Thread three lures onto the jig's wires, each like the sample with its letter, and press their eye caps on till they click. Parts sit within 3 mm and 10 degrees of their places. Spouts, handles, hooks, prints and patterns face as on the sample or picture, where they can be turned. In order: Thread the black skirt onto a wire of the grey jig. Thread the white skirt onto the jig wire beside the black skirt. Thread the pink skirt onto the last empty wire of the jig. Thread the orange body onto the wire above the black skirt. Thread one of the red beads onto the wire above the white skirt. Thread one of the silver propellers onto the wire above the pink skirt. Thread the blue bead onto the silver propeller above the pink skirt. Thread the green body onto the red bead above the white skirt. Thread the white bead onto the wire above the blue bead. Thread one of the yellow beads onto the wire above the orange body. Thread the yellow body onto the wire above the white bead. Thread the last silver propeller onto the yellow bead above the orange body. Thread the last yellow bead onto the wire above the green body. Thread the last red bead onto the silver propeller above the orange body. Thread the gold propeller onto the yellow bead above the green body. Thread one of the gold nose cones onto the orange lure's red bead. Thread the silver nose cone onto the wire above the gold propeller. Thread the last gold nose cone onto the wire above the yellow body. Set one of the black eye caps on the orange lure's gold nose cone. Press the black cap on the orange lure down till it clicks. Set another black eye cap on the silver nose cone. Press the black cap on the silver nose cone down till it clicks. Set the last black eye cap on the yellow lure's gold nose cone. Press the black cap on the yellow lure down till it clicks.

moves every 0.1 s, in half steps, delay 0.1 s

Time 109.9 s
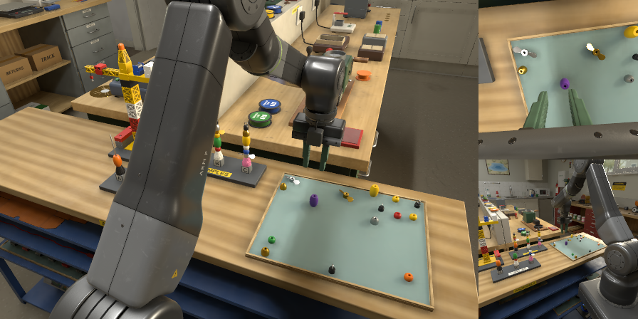C535 R545628421500600500591500459030e492515364

R600526490
R600526490
R600528492
R600528492
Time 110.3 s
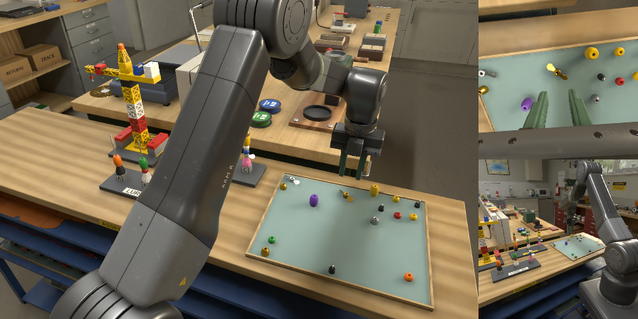C535 R568634419500600500591500459030e506525368

R598526490
R594526490502500500500
R586524492
R566518495
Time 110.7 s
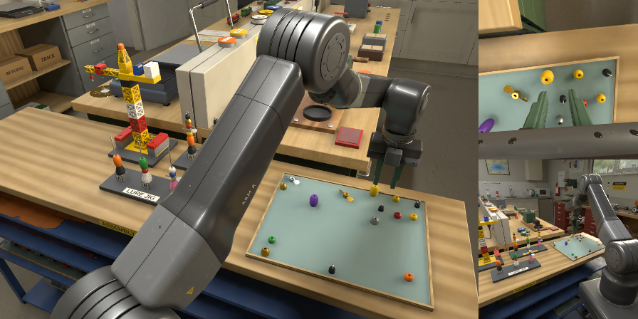C535 R589641418499600500591501459030e520538370

R542510495
R520502498
R504500498
hold
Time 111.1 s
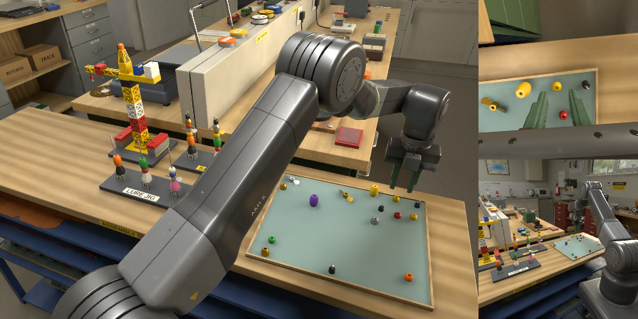C535 R598643417500600500591500459030e527546371

hold
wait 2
R496498500
R496496502
hold
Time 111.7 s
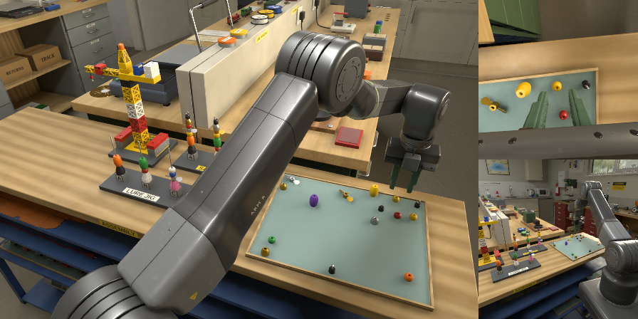C535 R598643417500600500591500459030e526546371

hold
R498500498
hold
R498512498
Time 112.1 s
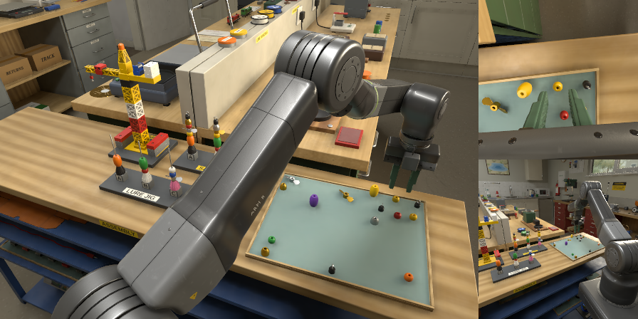C535 R597643417500600500591500459030e526546371

R496536498
R496548498
R498540500
R498522500
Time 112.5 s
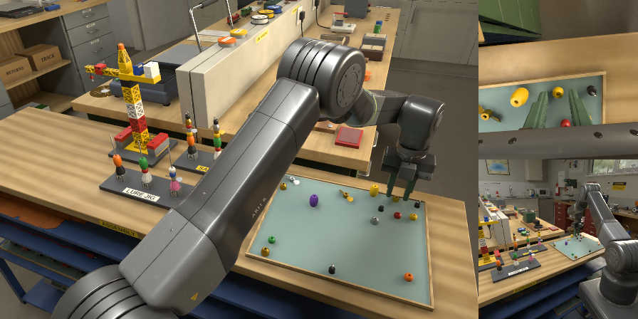C535 R597651417500600500591500459030e527549372

hold
hold
R498498498500500500483
hold
hold
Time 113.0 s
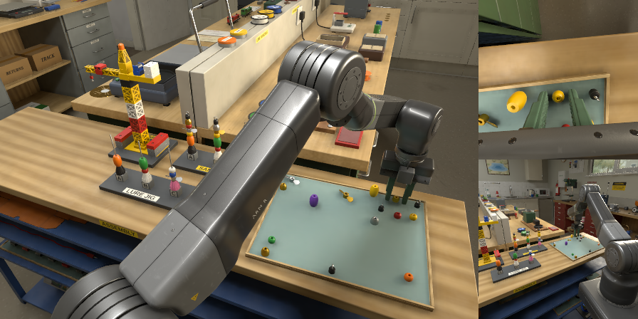C535 R597653417500600500591500459030e528550373

hold
R498498500500500500495
hold
hold
R498472500
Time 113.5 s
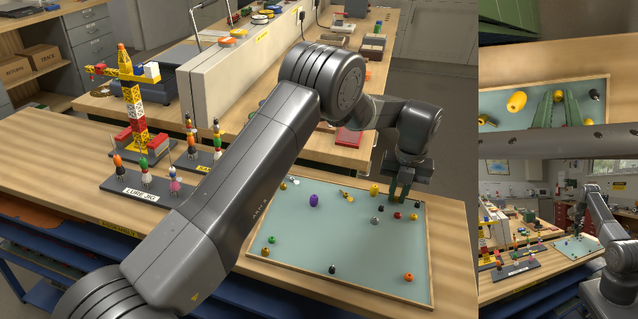C535 R597653417500600500591500459016e528550373

R490446500
R458438505
R426444512
R406456516
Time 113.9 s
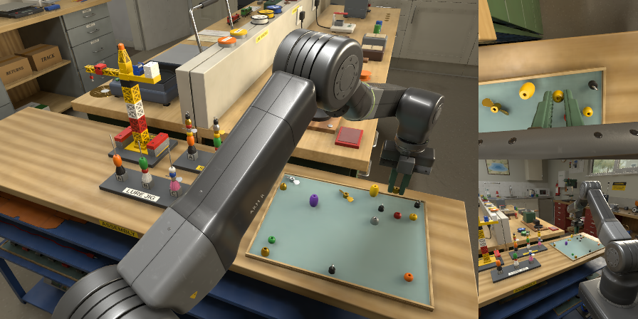C535 R593644418500600500591500459016e524544371

R398470514
R396476516
R396478516
R396478514
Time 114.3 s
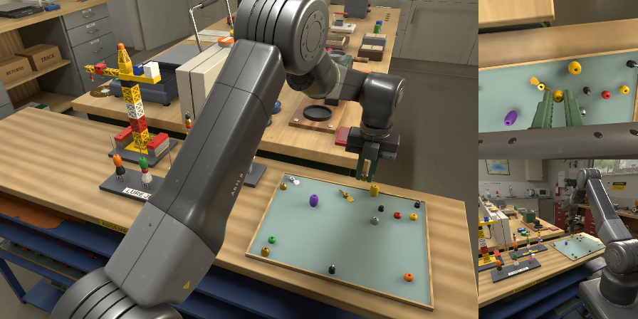C535 R572636421500600500591500459016e510530370

R396478514
R396478516
R396480516
R396480514
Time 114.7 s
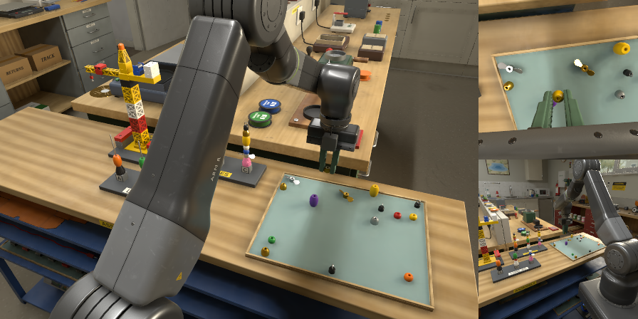C535 R549632425500600500591500459016e497521369

R396478514
R396478516
R396478516
R396478514
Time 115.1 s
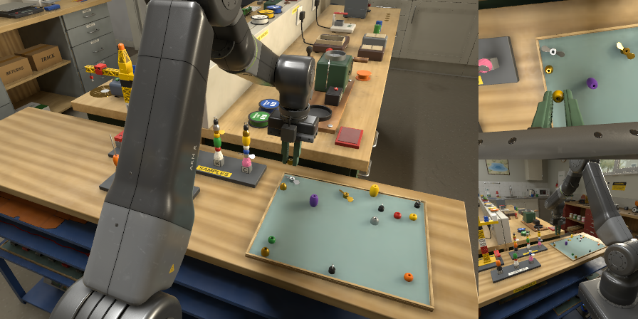C535 R526628428500600500591500459016e483514367

R396478514
R398480514
R398480516
R398478516
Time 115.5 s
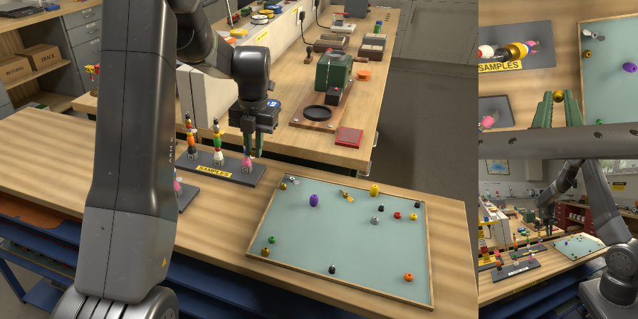C535 R503623432500600500591500459016e472510364

R396478514
R396480514
R398478514
R398478514
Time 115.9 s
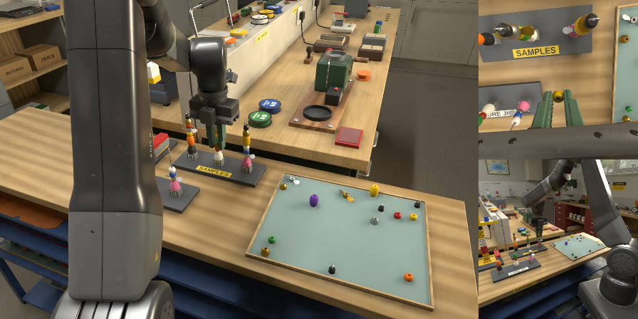C535 R480619436500600500591500459016e461507362

R398478514
R398478514
R398478514
R398480514
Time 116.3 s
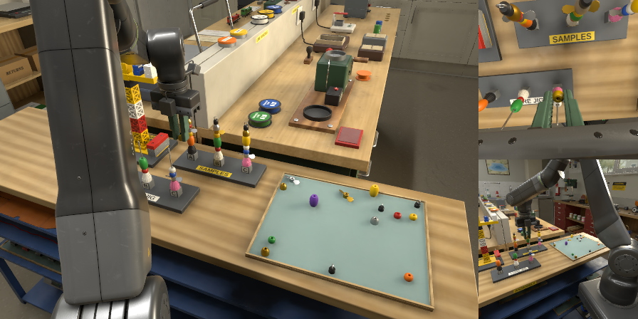C535 R457614439500600500591500459016e452507360

R398480514
R398482514
R398484514
R400490514
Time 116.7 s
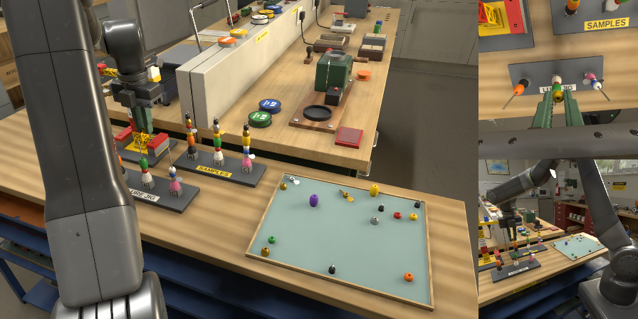C535 R434610443500600500591500459016e442508361

R408494514
R432498510
R456502505
R480502500
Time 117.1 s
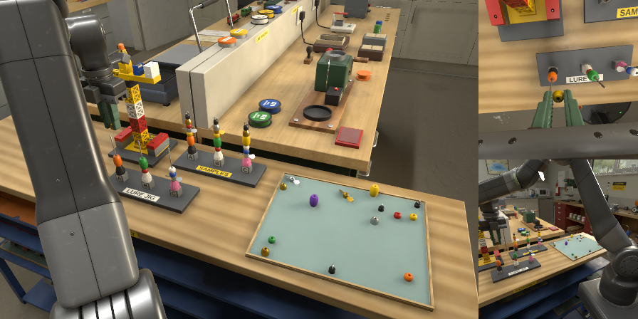C535 R414609446500600500591500459016e433512363

hold
R500498498
hold
hold
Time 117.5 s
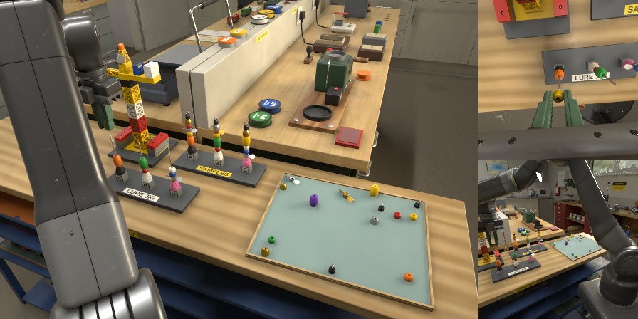C535 R412609446500600500591500459016e432513364

hold
R504498498
R506500496
hold
R502498498
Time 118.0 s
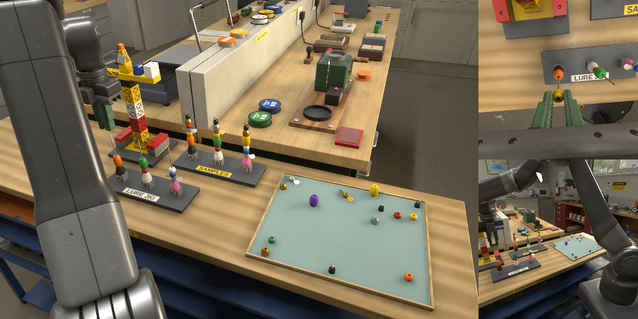C535 R412610446500600500591500459016e432513364

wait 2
R500508498
R500518498
R500522498
R502520498
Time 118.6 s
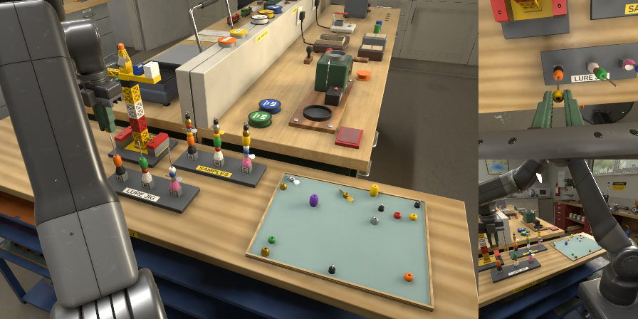C535 R412612446500600500591500459016e432513364

R502526498
R502538498
R500554498
R500562498
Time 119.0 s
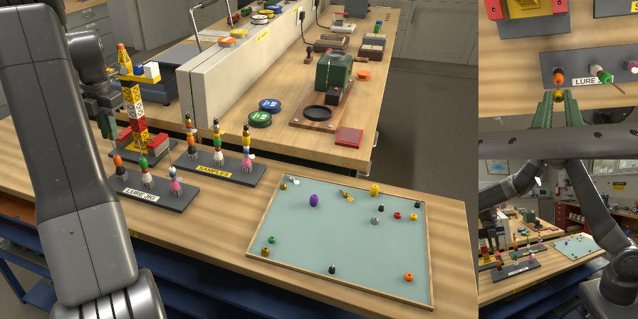C535 R412618446500600500591500459016e431515367

R500552498
R502532498500500500510
R502514498
hold
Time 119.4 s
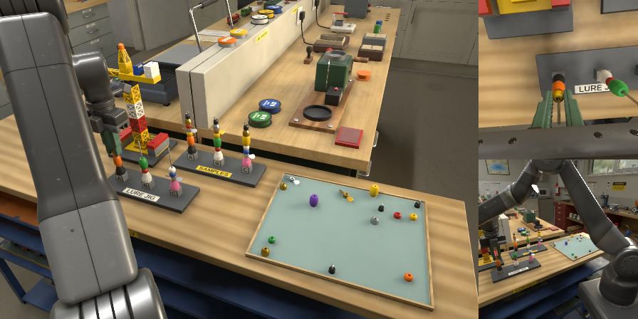C535 R412629446500600500591500459016e429519371

hold
hold
hold
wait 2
R500472498
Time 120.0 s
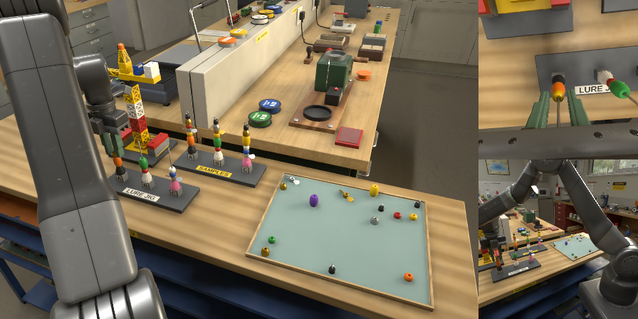C535 R412630446500600500591500459026e429519371

R500444498500500500509
R502418496
R508406496
R538422493
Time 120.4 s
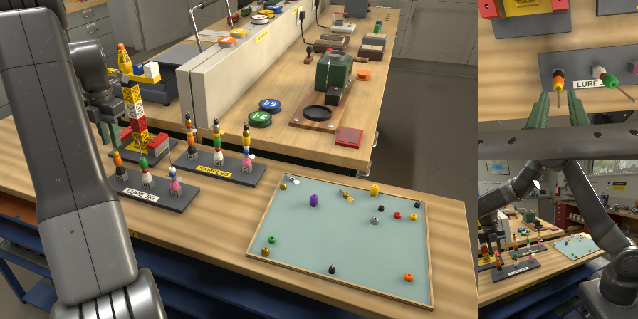C535 R412619446500600500591500459032e431515367

R570452488
R592486486
R600510486
R604520484
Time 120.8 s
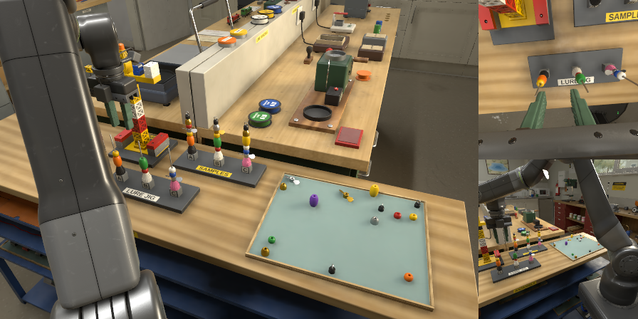C535 R425608444500600500591500459035e439510361

R604520484
R604522484
R604522484
R604522484
